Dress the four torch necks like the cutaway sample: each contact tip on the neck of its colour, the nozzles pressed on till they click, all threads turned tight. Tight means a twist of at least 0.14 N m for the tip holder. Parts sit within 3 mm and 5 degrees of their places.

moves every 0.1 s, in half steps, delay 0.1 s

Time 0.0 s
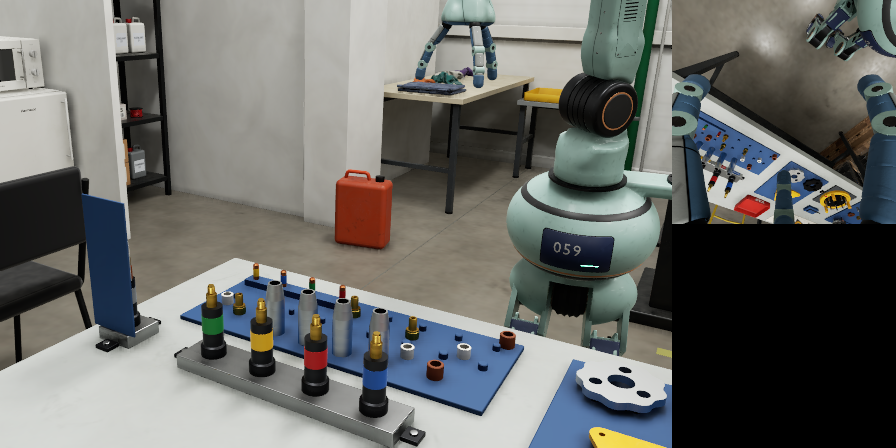C519 R561533562500600500593500463142t500418647i571541647m429541647e642457594

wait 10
B503498500
B511495500
B522489500
B533484500
B542479500
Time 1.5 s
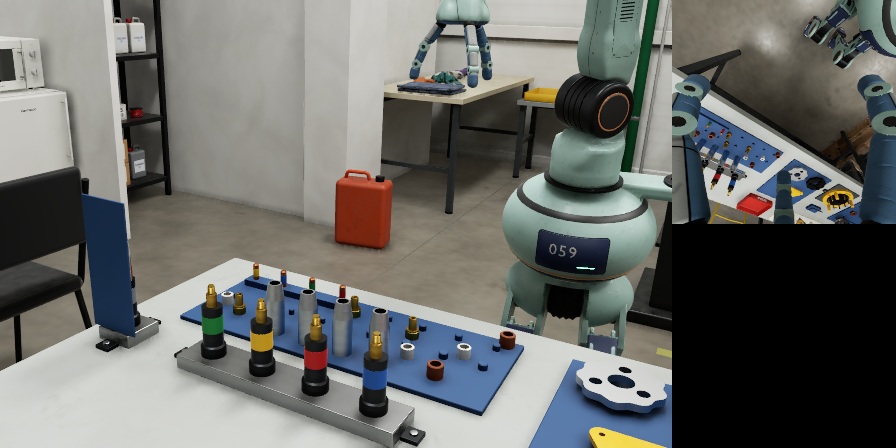C519 R557533558500600500593500463142t500418647i571541647m429541647e638457591

B549476500
B554474500
B557473500
B557472500
B554473500
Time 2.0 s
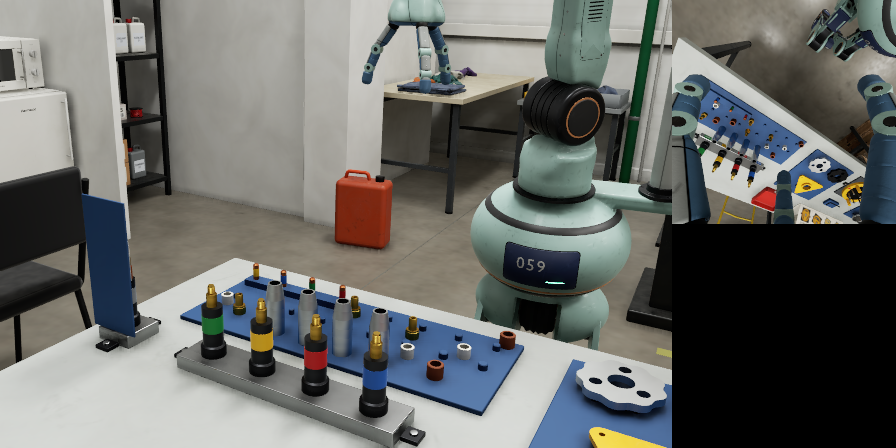C519 R532533536500600500593500463142t500418647i571541647m429541647e616457571

B551475500
B545478500
B538481500
B528486500
B517492500
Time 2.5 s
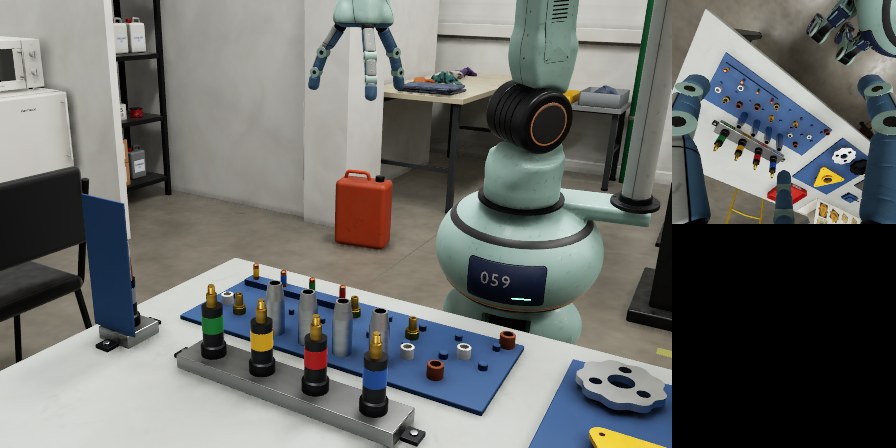C519 R511533517500600500593500463142t500418647i571541647m429541647e593457551

B507497500
hold
hold
hold
hold
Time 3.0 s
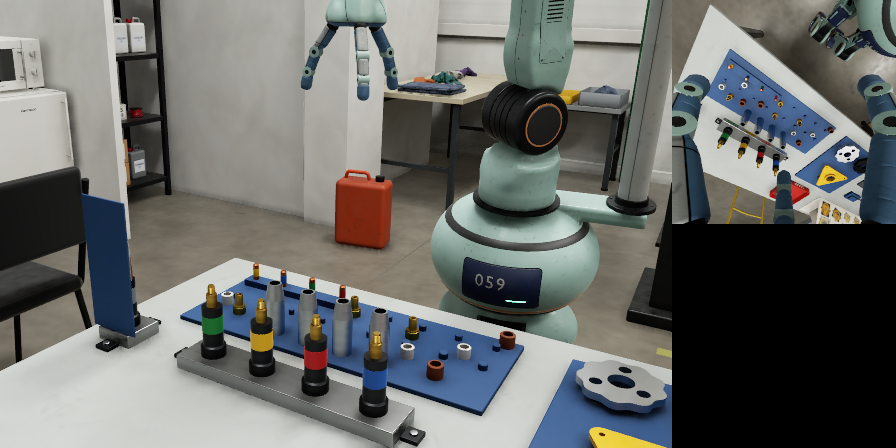C519 R509533516500600500593500463142t500418647i571541647m429541647e590457548

hold
hold
hold
R503504497t500512500i490494500m510494500
R506508492
R513516487t500511499i491495499m509495499
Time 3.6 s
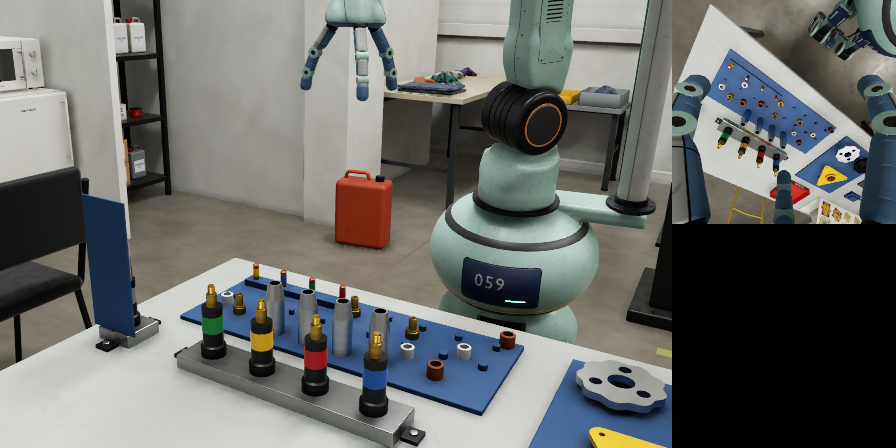C519 R509534515500600500593500462142t500421647i568539647m432539647e590457548

R519524482500502500500t500507499i491495499m509495499
R525530474t500506500i490495500m510495500
R531536469t500505500i490494500m510494500
R533540468t500506500i489494500m511494500
R533542468500502500500t500507500i490494500m510494500
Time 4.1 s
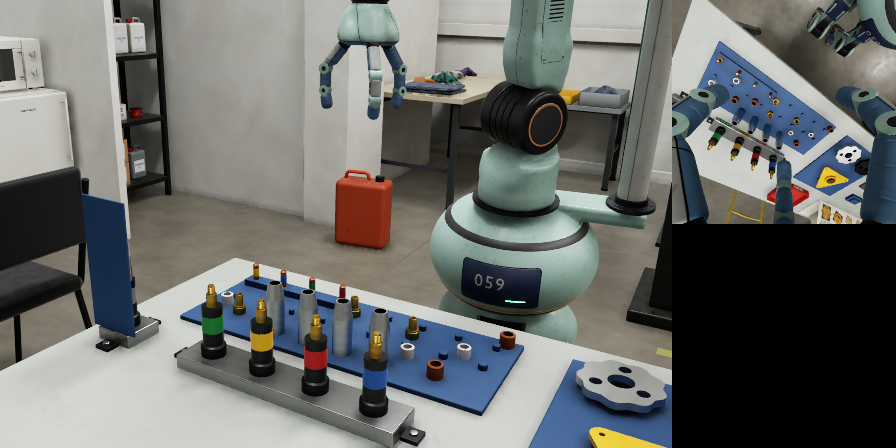C519 R515541509500600501592500462107t500436647i552530647m448530647e591457549

R532542466t500508500i490494500m510494500
R532540466t500508500i490494500m510494500
R533540468497502500500t500509500i490494500m510494500
R533542468t500509500i490494500m510494500
R533542468t500510500i490494500m510494500
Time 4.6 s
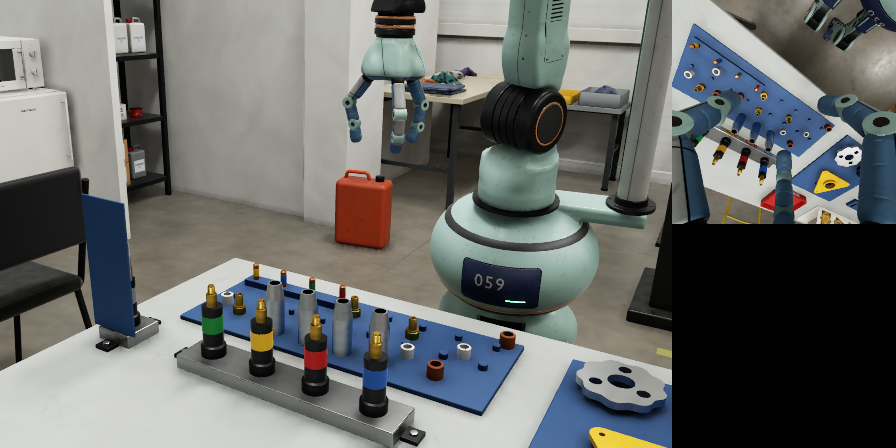C519 R524552500500600501592501460076t500448647i537521647m463521647e589457549

R531540469t500512500i489494500m511494500
R533542468499502498500t500512500i489494500m511494500
R533542468t500512500i495497500m505497500
R532540466t500512500i495497500m505497500
R532542466500502500500t500512500
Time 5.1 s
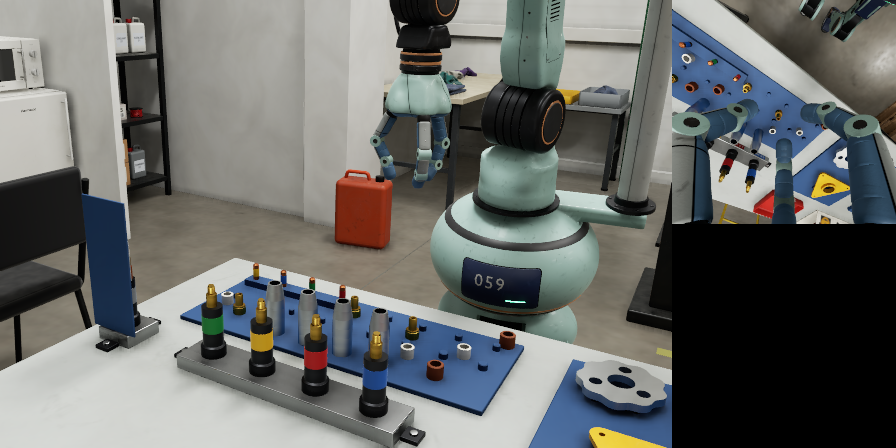C519 R533564491500600500591500459042t500465647i523513647m477513647e586458546

R533542468t500505498i490494496m510494496
R533542468t500504500i499499500m501499500
R533540468t500507497i491495496m509495496
R533540468497502500500t500515495i484491492m516491492
R532542466t500501500i499500500m501500500
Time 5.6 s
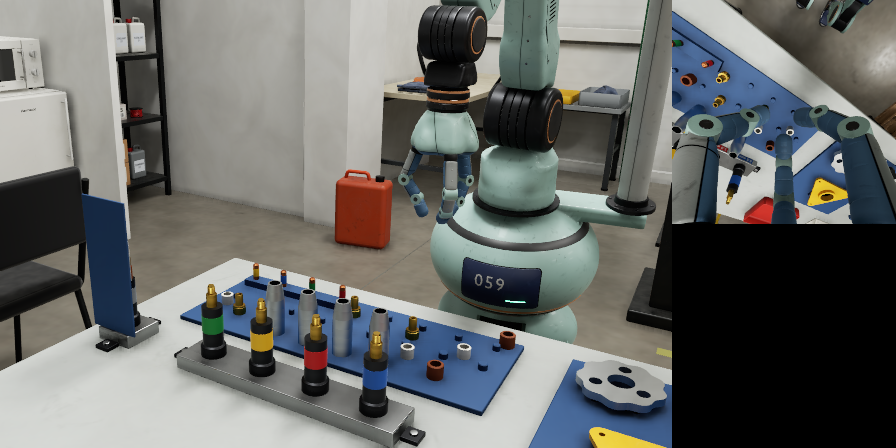C519 R542575482500600501591501459024t500477646i516509645m484509645e581459539

R532542466t500495503i509505504m491505504
R531542469500502500500
R531542469
R532542466
R532544466
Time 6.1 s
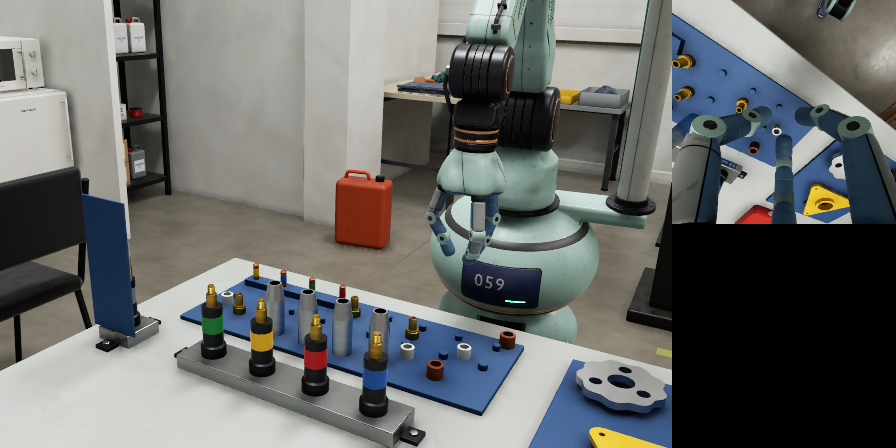C519 R551587472499600501590501457028t500478646i519511646m481511646e578462528

R531544469499502498500
R531544469
R531542469
R528540471
R524538475
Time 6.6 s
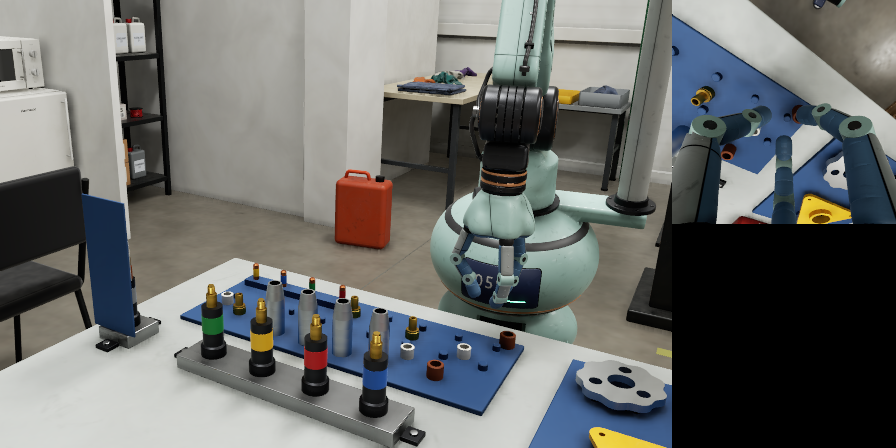C519 R560599464500600501590500456029t500477647i520511647m480511647e576468515

R519532482499502498500
R511522488
R506512495
R503506497
hold
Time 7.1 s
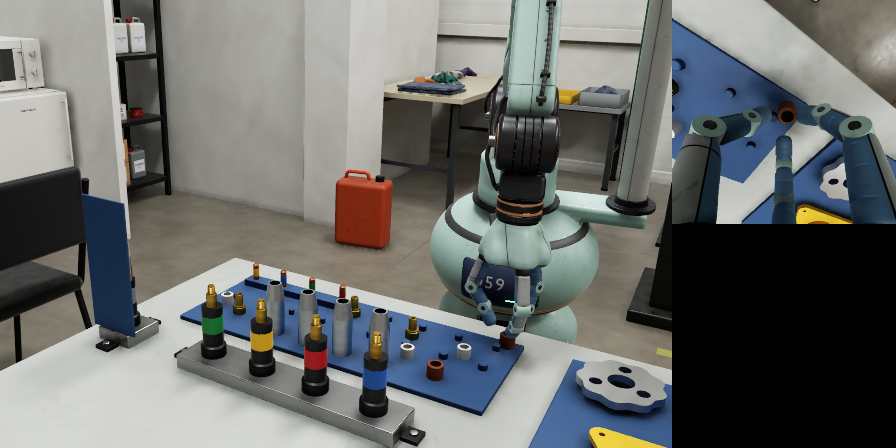C519 R564607459500600500589500455029t500477647i520511647m480511647e576472508

hold
hold
R501514502
R504528502t500505500i496498500m504497500
R503528500
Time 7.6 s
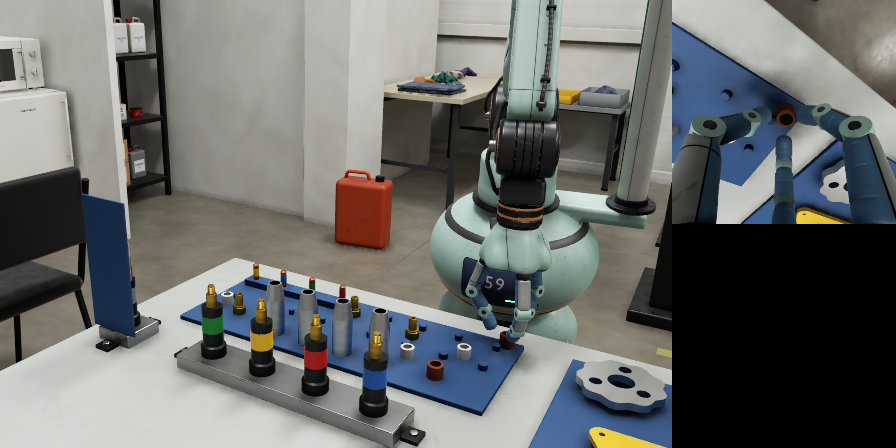C519 R565609459500600500589500455029t500478647i520511647m480511647e576473507

R500516500t500505500i495497500m505497500
R500508500t500505500i495497500m505498500
Rt500505500i495497500m505498500
R500500500t500502499i497498498m503499498
Rt500505496i492496495m508495495
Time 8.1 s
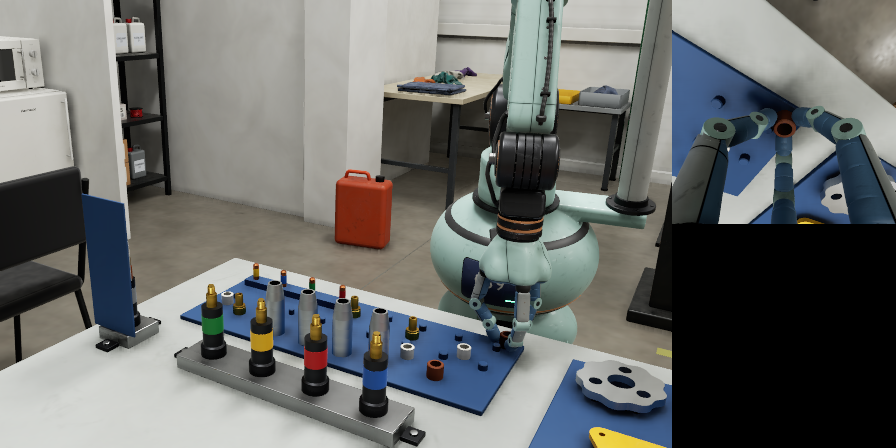C519 R565613459500600500589500455018t500484648i515509648m485509648e575475504

Rt500509494i487493492m513492492
Rt500511495i486492492m514492492
R500496500
R500484500
R496470495
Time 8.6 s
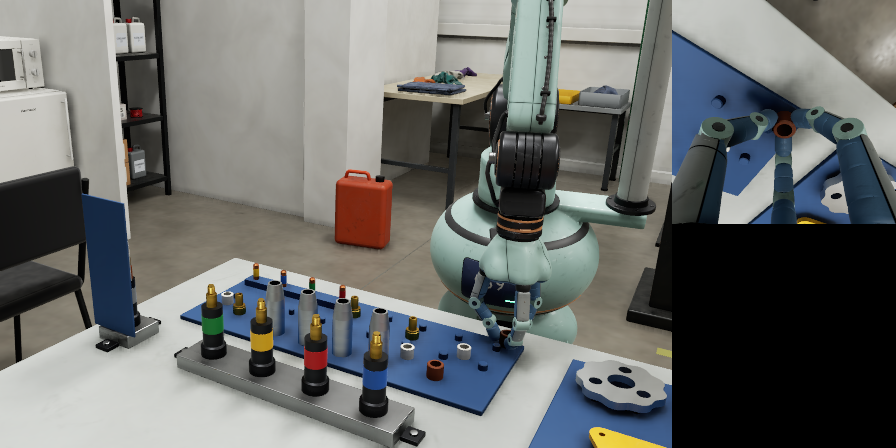C519 R565612459500600500589500455016t500484646i514508646m486508646e575475504

R475458479
R454450460
R439452444
R429454436
R425456435
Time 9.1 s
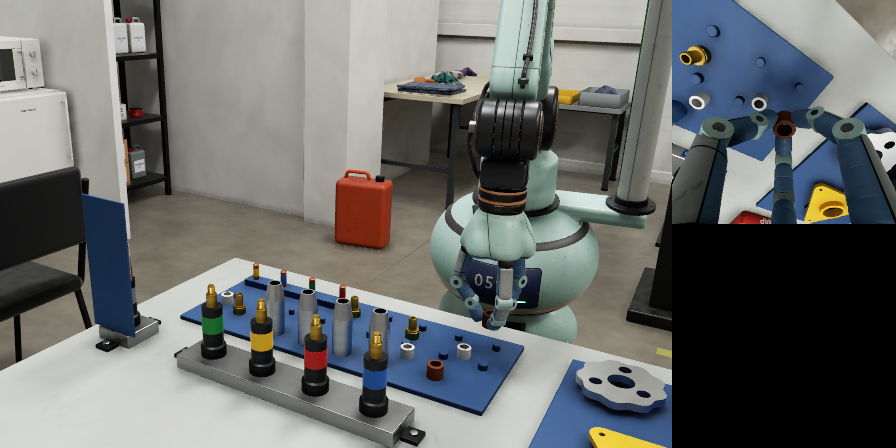C519 R554600450501600500590499455016t500484646i514508646m486508646e573473507

R425458435
R425462435
R423462431
R423464431
R423466431
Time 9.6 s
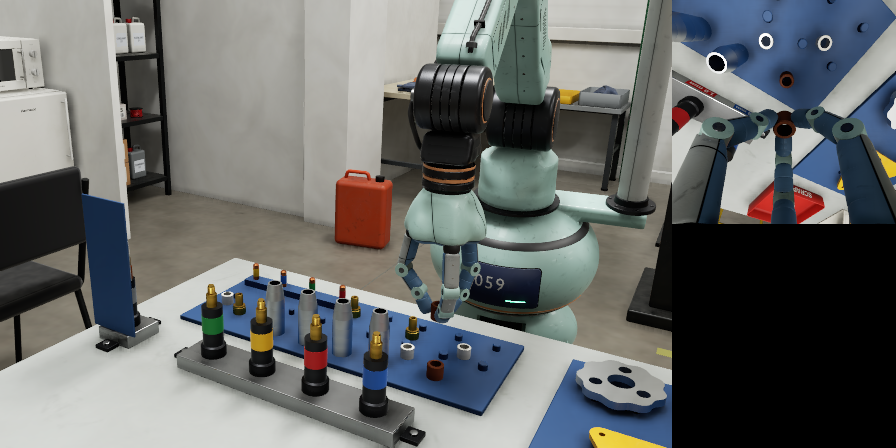C519 R533589431501600500589499455016t500484646i514508646m486508646e565480501

R424472433
R431478438
R445488452
R465498470
R486502486
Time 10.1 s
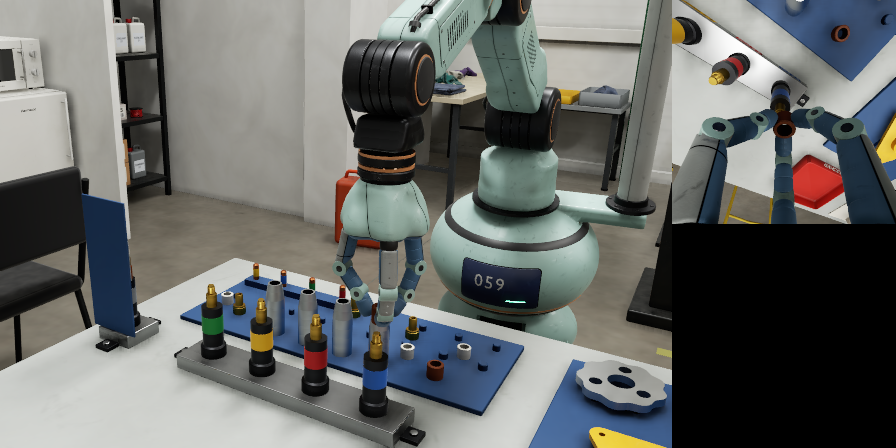C519 R515583416501600501589499455016t500484646i514508646m486508646e555496490

hold
R500500500
hold
hold
R503506500
R506510501
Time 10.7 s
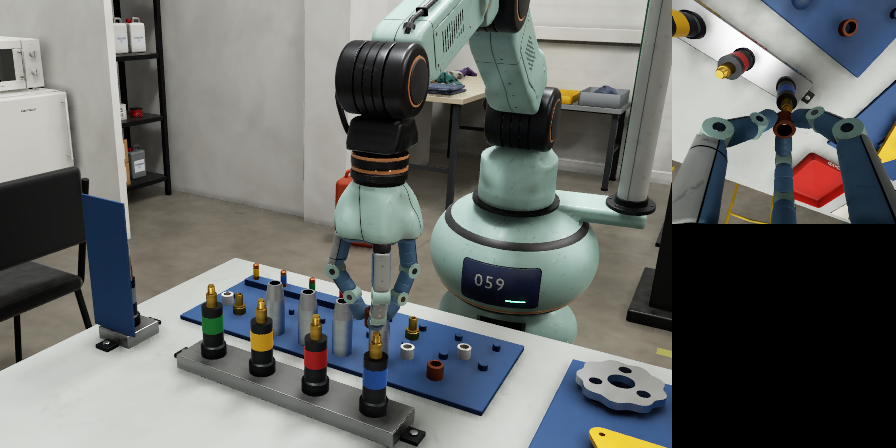C519 R514583415500600500589500455016t500484646i514508646m486508646e554498489

R504510502
R501510502
R500516500
R500524500
R500528500
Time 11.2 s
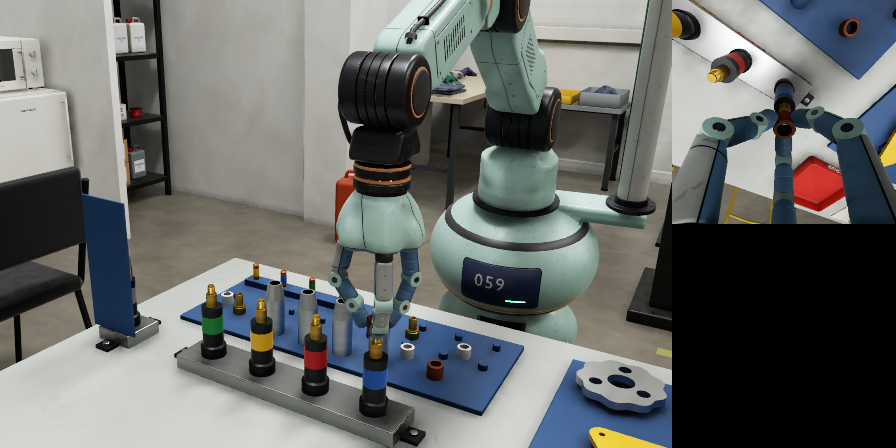C519 R515586415500600500589500455016t500484646i514508646m486508646e554498489

R499526498
R500522500
R500516500
hold
R500502500
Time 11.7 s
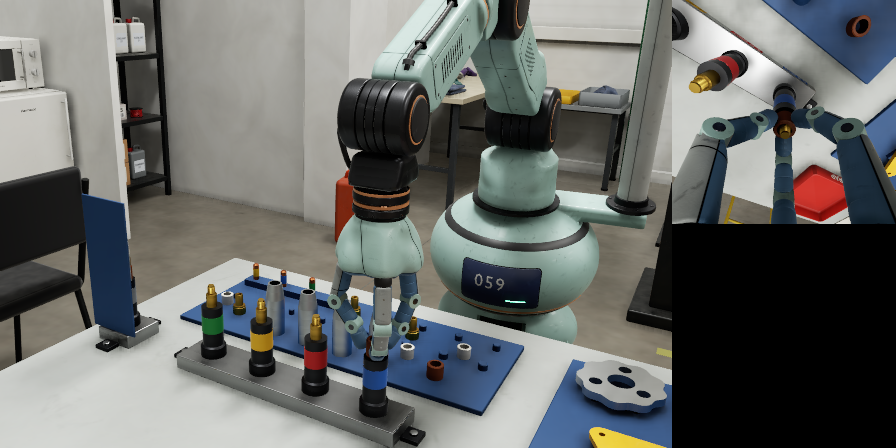C519 R515593415500600500589500455016t500485646i514508646m486508646e554500487

R500502500
Rt500510495i488491493
Rt500508496i491493495m510495495
Rt500503499i497498499m504498499
Rt500499500i501501500m499500500
Rt500497500i502502500m497501500
Rt500496500i503502500m497502500
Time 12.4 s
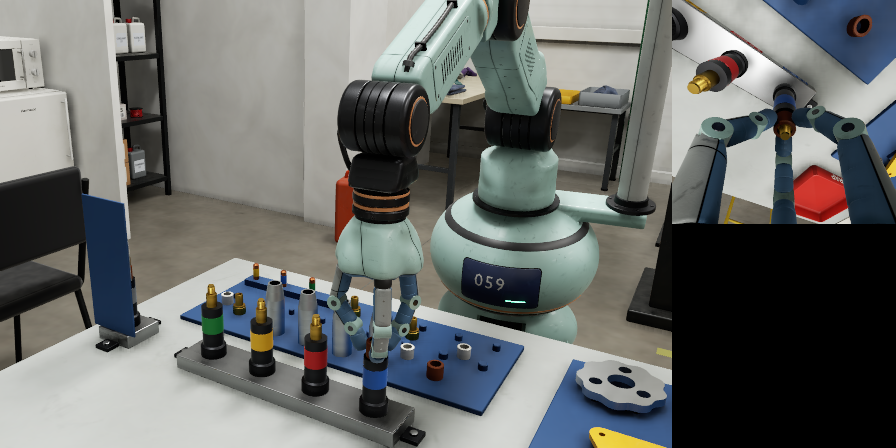C519 R515593415500600500589500455019t500483646i515509646m485508647e554500487

hold
Rt500497500m498501500
Rm499501500
R500496500t500498500i501500500m499501500
R500482500i501500500m499501500
R501466502
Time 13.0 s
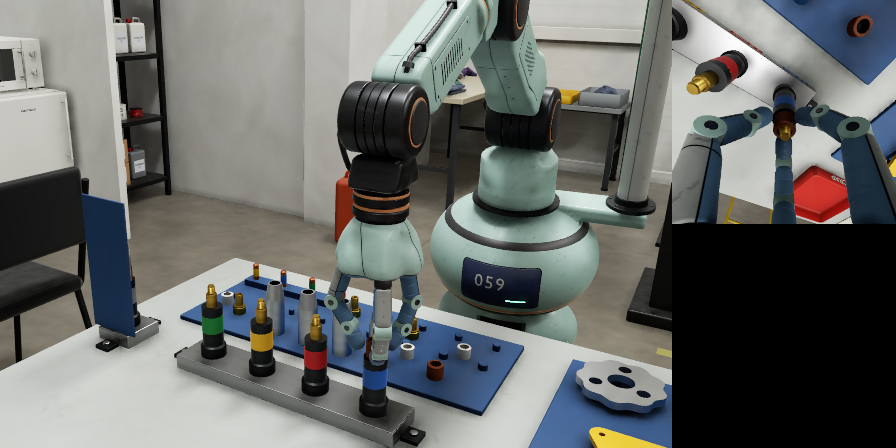C519 R515593415500600500589500455026t500479646i518511647m482510647e554500487

R506454508500506500500
R516454516500512500500
R535488536500516500500
R550526555501518502500
R557552562501518502500
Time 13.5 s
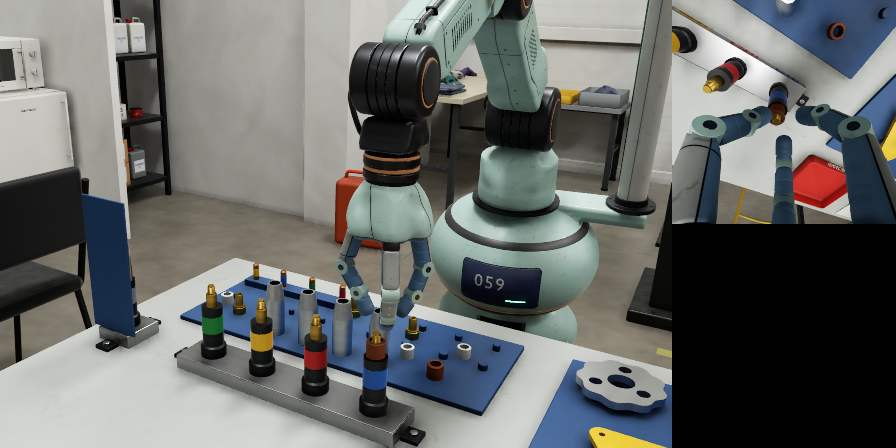C519 R519584419500600500586500448028t500478646i519511647m481511647e557492492

R557566562500518500500
R554572559502520499500
R548572551502518499500
R532560536500516500500
R517540520500514500500
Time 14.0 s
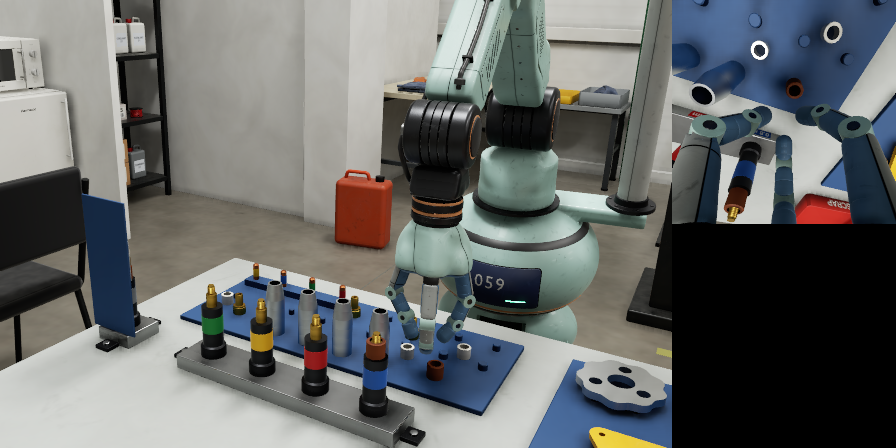C519 R533602435500600500575500434028t500478646i519511647m481511647e563484497

R508520509
hold
hold
hold
R500516500500502500500
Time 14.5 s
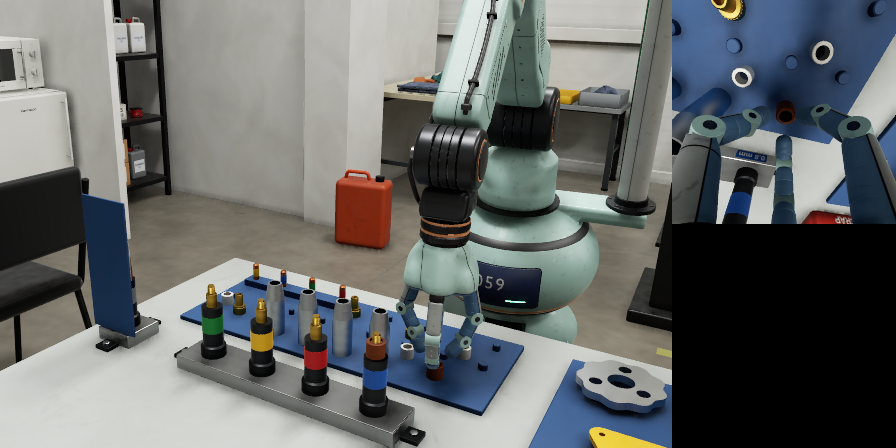C519 R536607438500600500571500430028t500478646i519511647m481511647e563485496

R501530502t500504500i496498500m504498500
R503526500
R503516500t500504500i496498500m504498500
R501508502t500504500i495497500m504497500
Rt500504500m504497500
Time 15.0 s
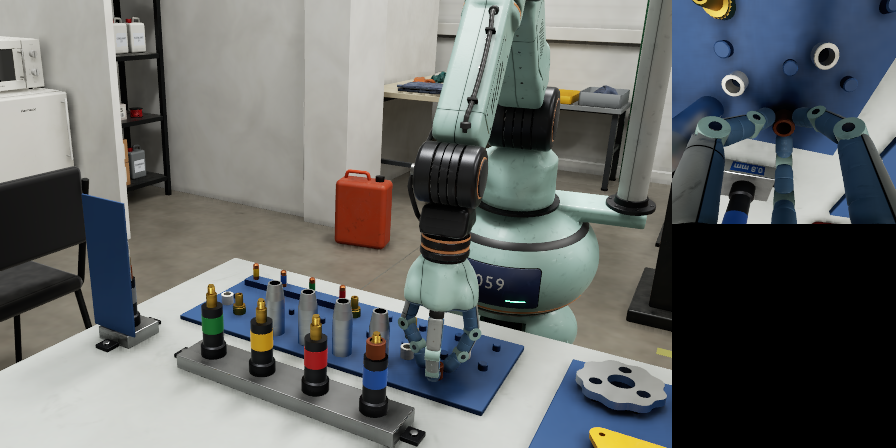C519 R536613438500600500571500429020t500482646i515509647m484509647e562487494

Rt500501500i498499499m503498499
Rt500505497i493496495m508496495
Rt500509495i488493492m513493492
Rt500510495i486492492m514492492
R499498498i487493493
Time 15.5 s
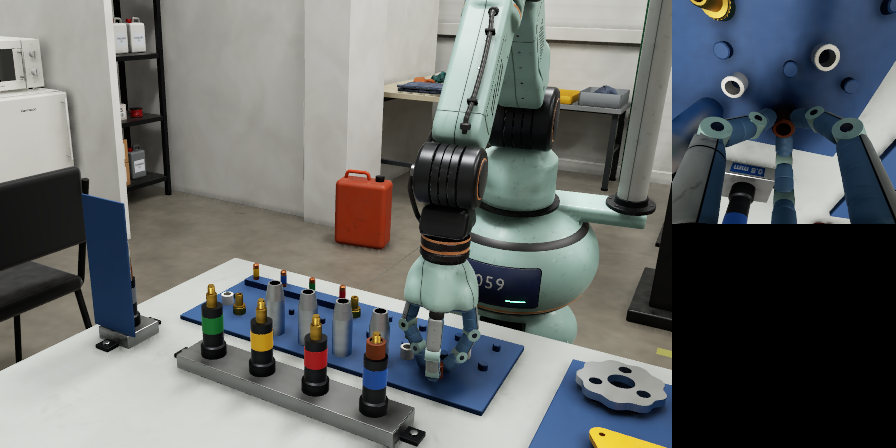C519 R536613438500600500571500429016t500483646i514508646m486508646e562488494

R500486500m513493493
R500472500
R493456498
R483444496
R461440488
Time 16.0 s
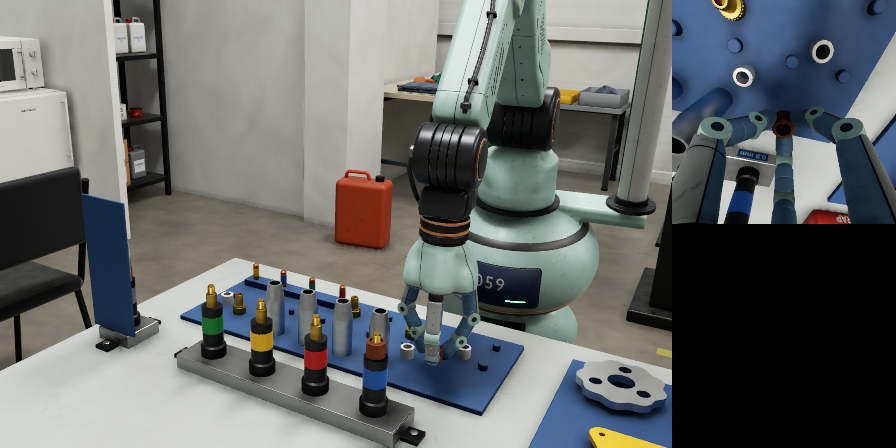C519 R535605438499600500571500429016t500484646i514508646m486508646e563485496

R438442478
R426448473
R423452473
R422454471
R420458472
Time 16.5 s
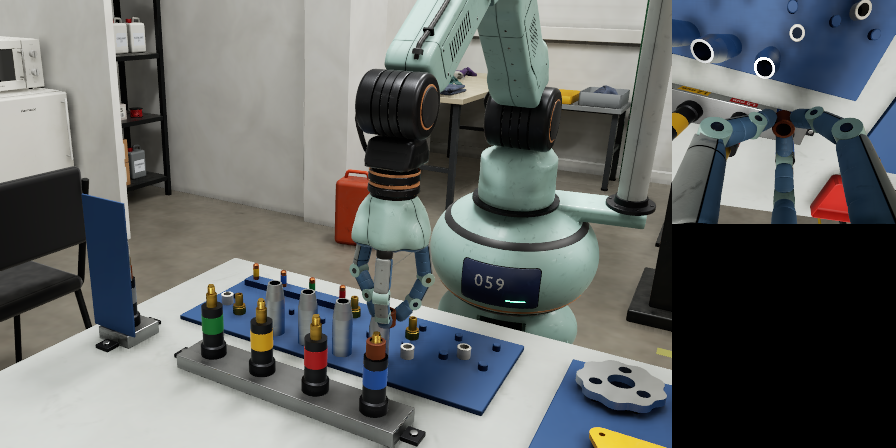C519 R517590432500600500571500429016t500484646i514508646m486508646e558486498

R420464472500500500500
R426472473
R445488481
R467500488m512492493
R486502496
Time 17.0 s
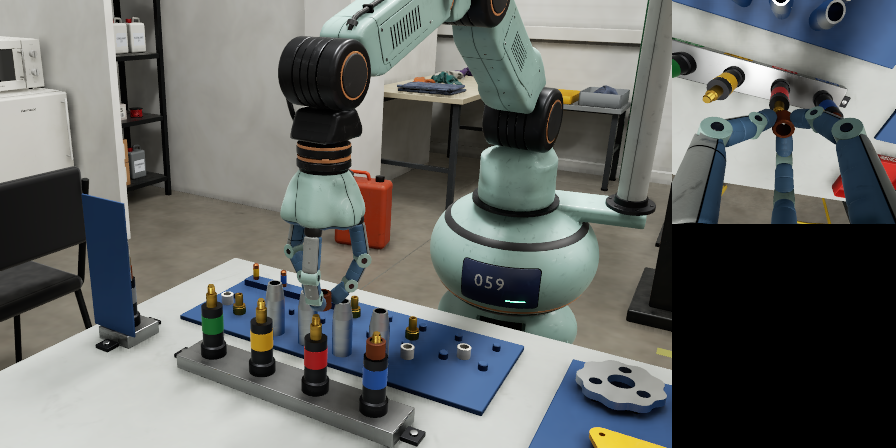C519 R499583426500600501571500429016t500484646i514508646m486508646e548496494

hold
hold
hold
R502510499
R502518499
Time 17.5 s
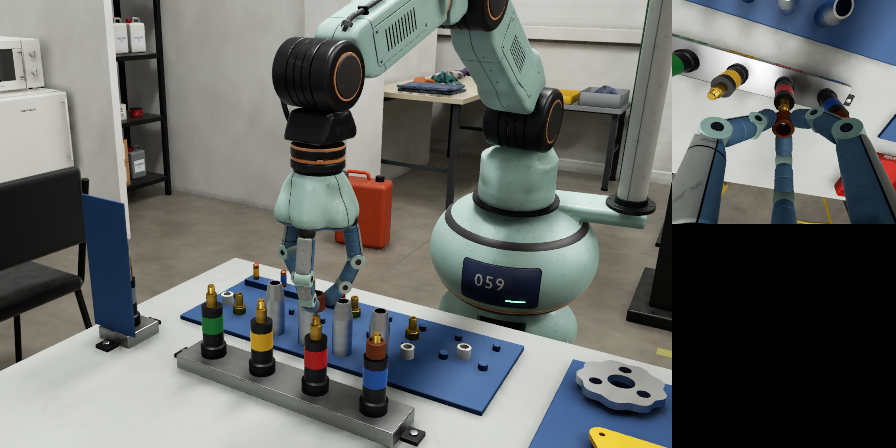C519 R498583425500600500571500429016t500484646i514508646m486508646e547498493

R500522500
R500524500
R500526500
R499526498
R500522500
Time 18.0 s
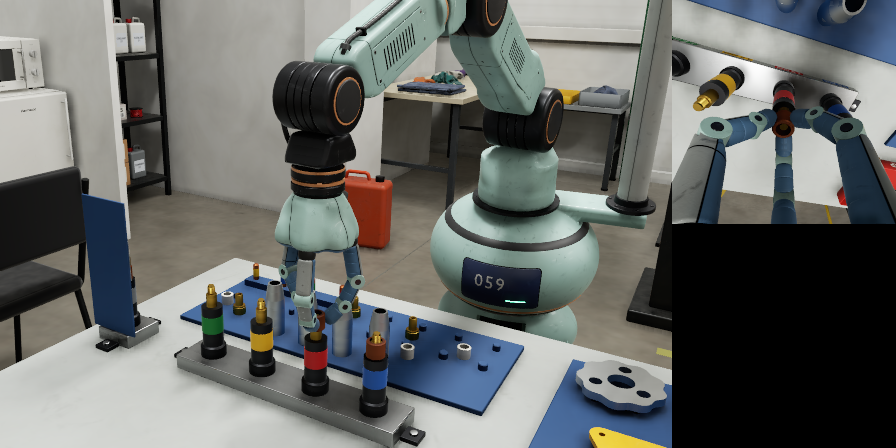C519 R498590425500600500571500429016t500483646i514508646m486508646e546499492

R500518500
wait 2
Rt500507497i490495496m509494496
Rt500503499i497498499m503498499
Rt500499500i501500500m499500500
Rt500497500i503501500m497501500
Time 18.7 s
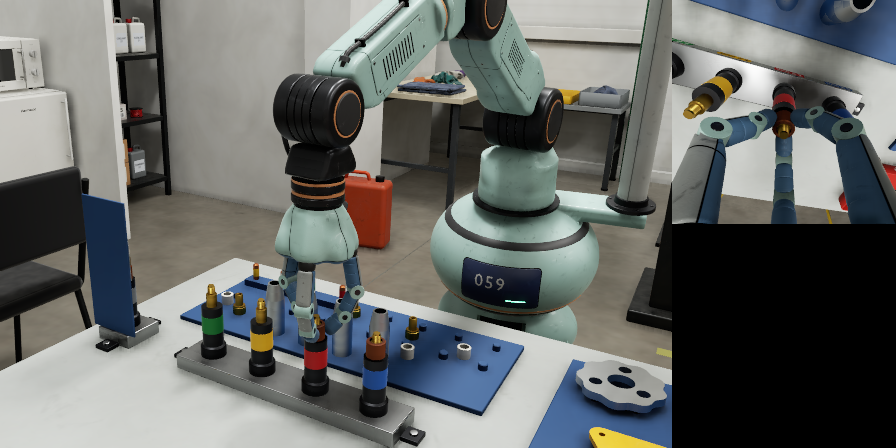C519 R498593425500600500571500429017t500483646i514508646m486508646e546501492

Rt500497500i503502500m497501500
hold
Rm499501500
R500500500t500499500i501501500m499501500
R500498500t500498500i502501500m498502500
R500484500
R498468501
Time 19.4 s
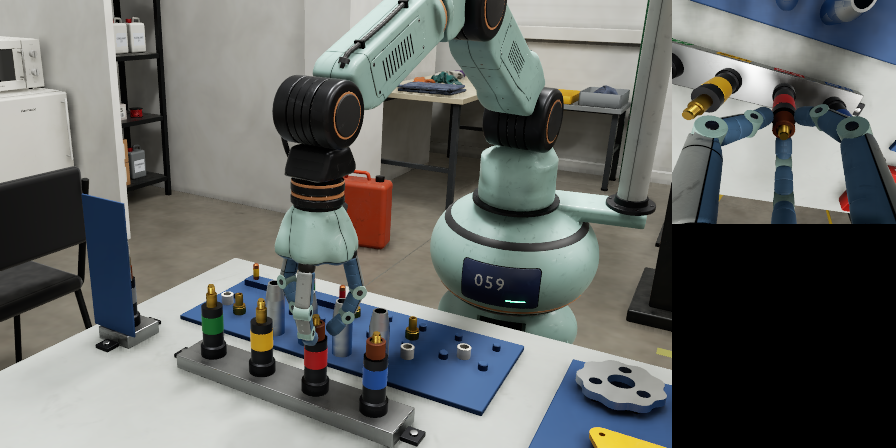C519 R498593425500600500571500429026t500479646i518510646m482510646e546501492

R496452511500502500500i501501500
R492444525500506500500
R479456553500510500500
R468478581500510500500
R463494593500510500500
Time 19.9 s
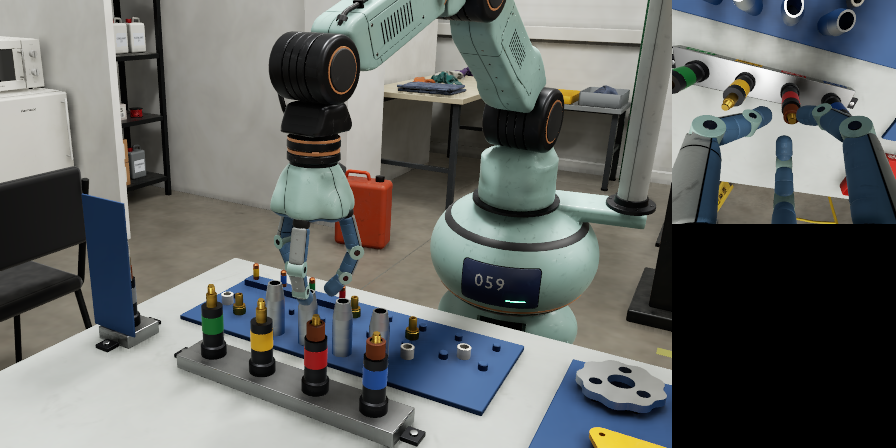C519 R495581431500600500567500426029t500478646i520511646m481511646e547493497

R462506599502512499500
R464516597502512499500
R462522596500512500500
R463528593501512502500
R464534592503512500500
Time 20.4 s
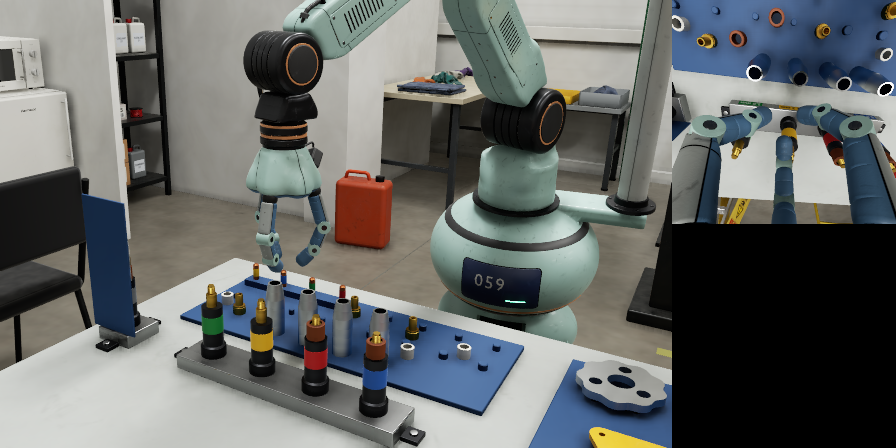C519 R485584458500600499559499419029t500478646i520511646m481511646e545484510

R468544584502512499500
R473554571500512500500
R483566542501510502500
R493574516501510502500
R498562504501510502500
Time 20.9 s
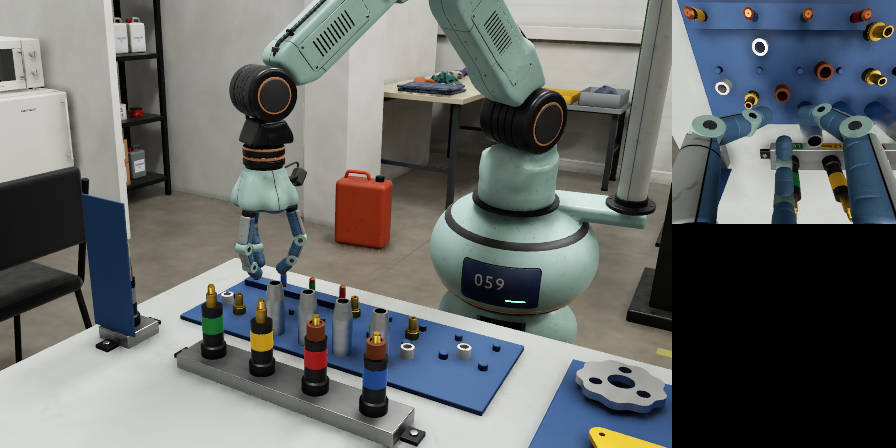C519 R478597478500600500550500413029t500478646i520511646m481511646e539484516

R500542500500508500500
R500522500500504500500
hold
hold
hold
R501516502
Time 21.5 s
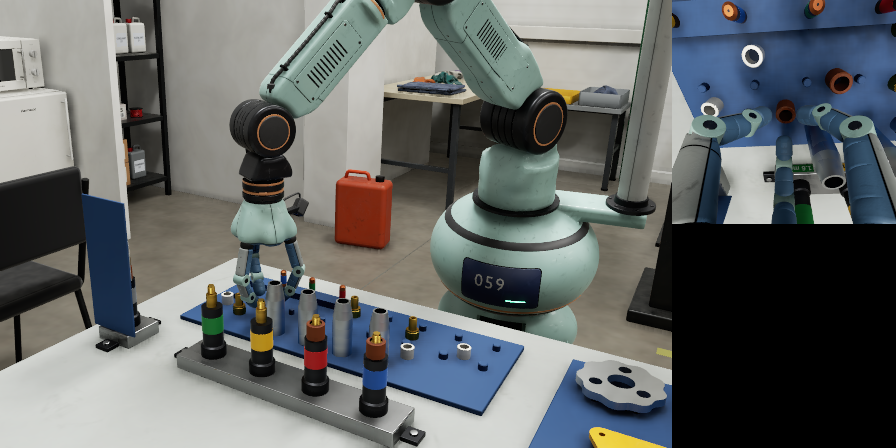C519 R477607479500600500545500411029t500478646i520511646m481511646e535489513

R503530503t500504500i496498500m504498500
R503528500
R502514499t500504500i496498500m504498500
R500506500t500504500i496497500m504497500
Rt500504500i496497500m504497500
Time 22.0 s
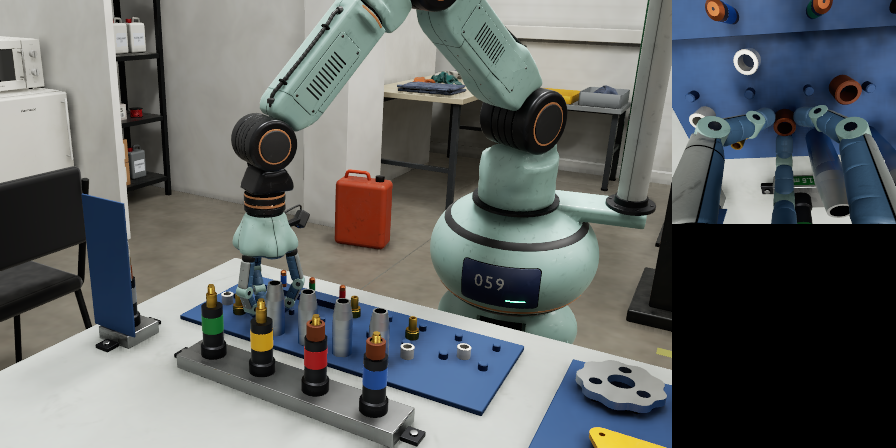C519 R478612479500600500545500411021t500482646i516510647m484510646e534491512

Rt500499500i499499499m501499499
Rt500503498i494497497m506497497
Rt500508496i489494494m511494494
Rt500511495i486493493m513492493
R500498500i487493493
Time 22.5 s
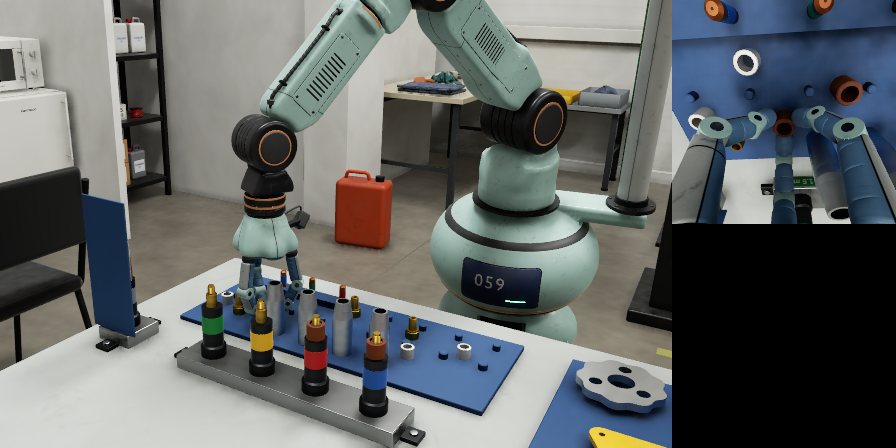C519 R478613479500600500545500411017t500483646i515508646m486508646e534491512

R500486500t500509496
R500470500m513493493
R501446502
R500426497
R494418484
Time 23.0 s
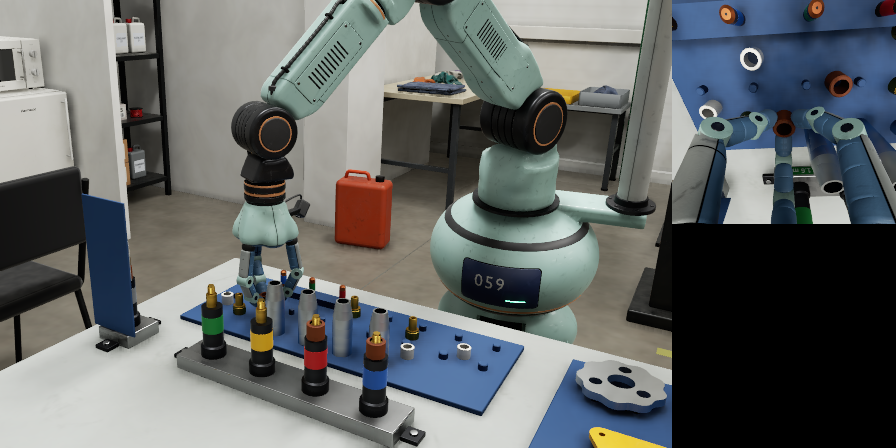C519 R478606479500600500545500411016t500484646i514508646m486508646e536488514

R485422466
R475436445
R470448429
R465462420
R463472417
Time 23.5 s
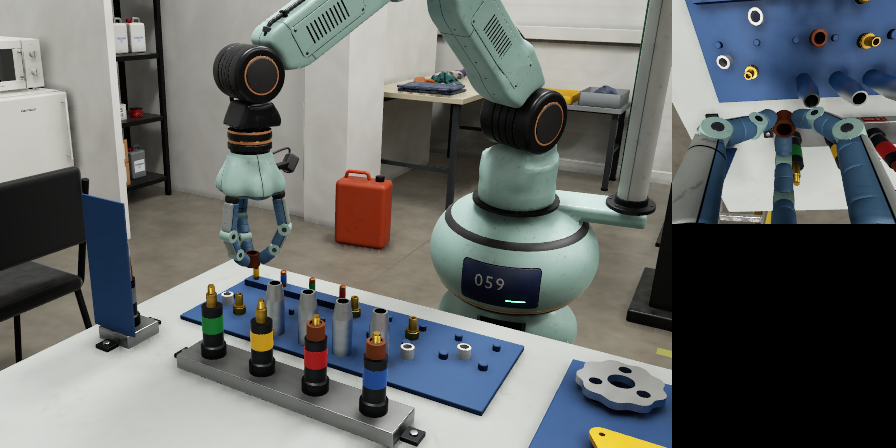C519 R473587468500600500545500411016t500484646i514508646m486508646e538487513

R465482417
R468490423i489492494m513494493
R477500444
R486510467
R493508485
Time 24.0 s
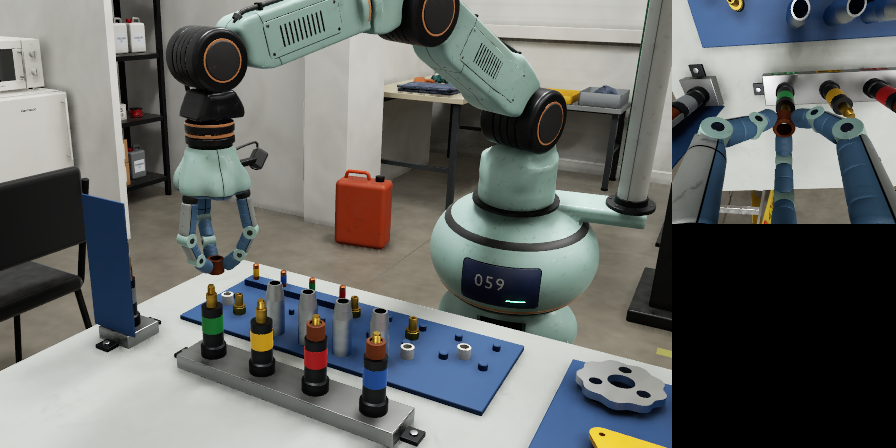C519 R464582448500600501545501411016t500484646i514508646m486508646e530505502

hold
hold
hold
R500510500
R500518500
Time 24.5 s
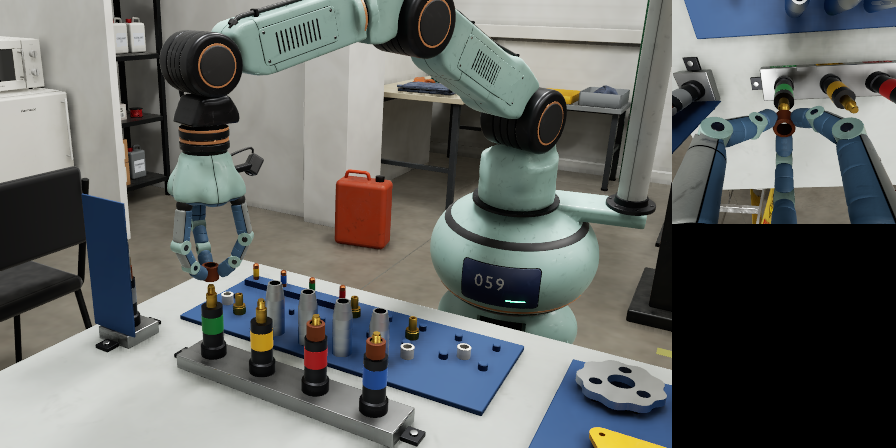C519 R463583446500600500545500411016t500484646i514508646m486508646e529507501

R500522500
R499524498
R499526498
R500526500
R501528502
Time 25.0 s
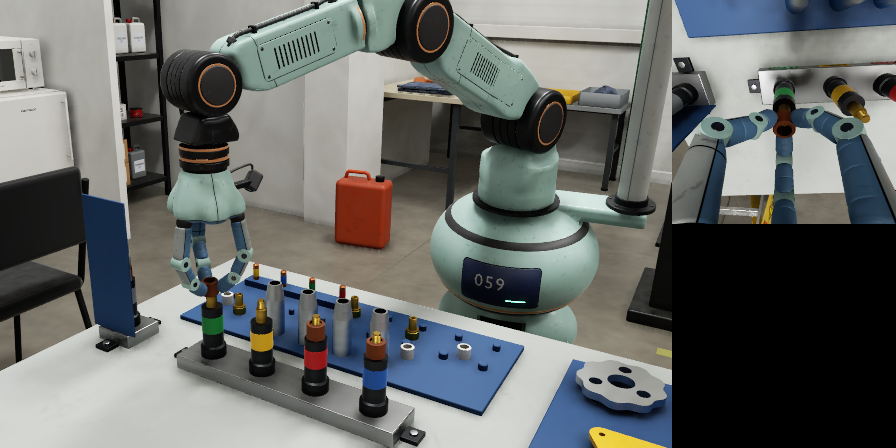C519 R463589445500600500545500411016t500484646i514508646m486508646e529509501

R499522498
R500508500
R500502500i487494493m511493494
hold
hold
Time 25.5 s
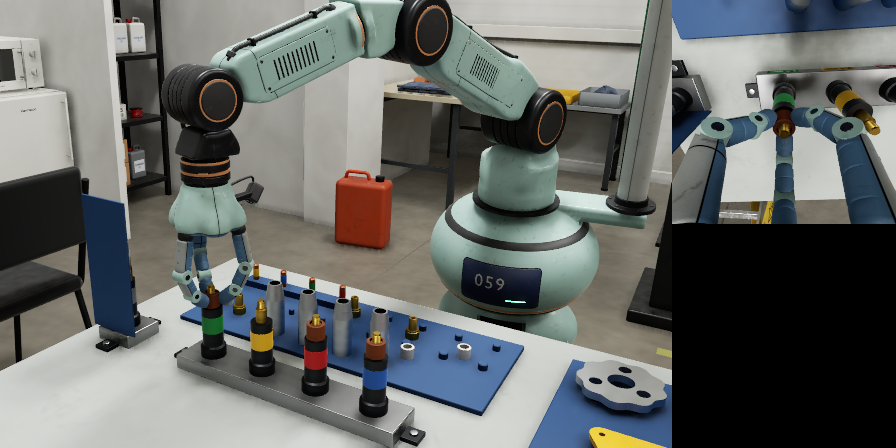C519 R463593446500600500545500411016t500484646i515507646m487508646e528510500

Rt500507497i490495495m508495496
Rt500502499i497498499m503498499
Rt500499500i501500500m499501500
Rt500497500i503501500m498502500
Rt500497500i503502500m497502500
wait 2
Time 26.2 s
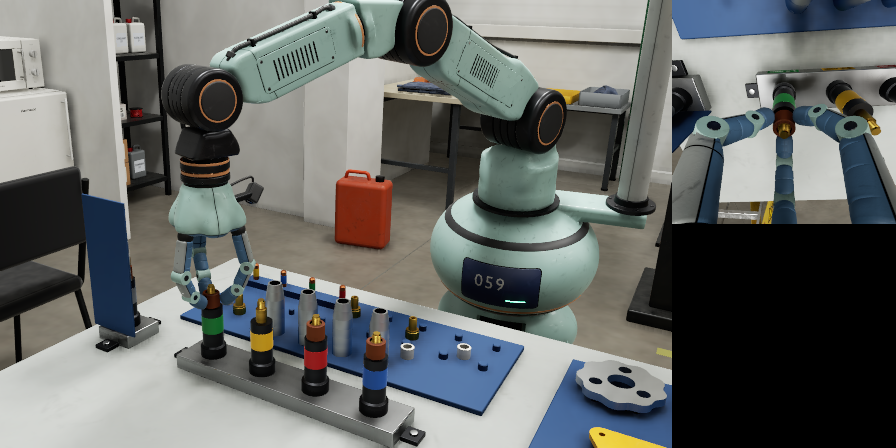C519 R463593446500600500545500411023t500480646i518509646m484510646e528510500

Rt500499500i501501500m498501500
R500498500t500499500
R500484500t500499500i500501500
R500464500i499500500
R501436502500498500500t500504499i495498498m504497499
R504420505500494500500t500499500i499500500m499500500
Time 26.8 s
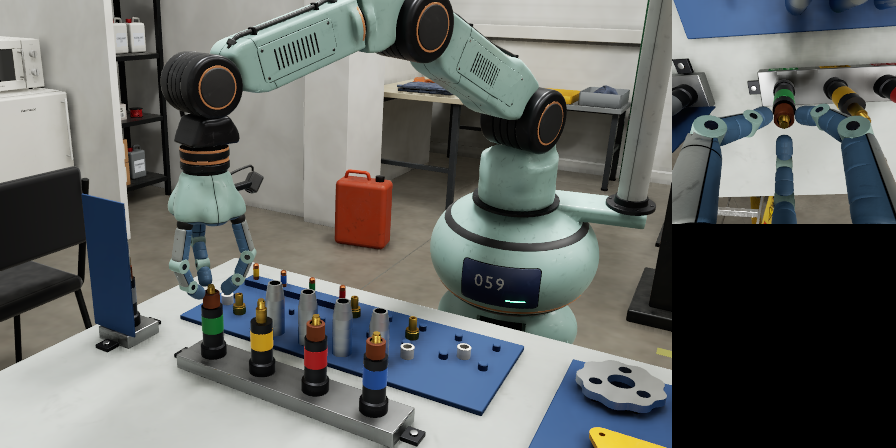C519 R463587446500600500545500411026t500479646i518510646m482511646e529509501

R521438522500492500500t500503499i495498498m504497498
R540472545500492500500t500499501i502501501m499501501
R557504562500490500500
R567526572502490499500
R568542576502490499500
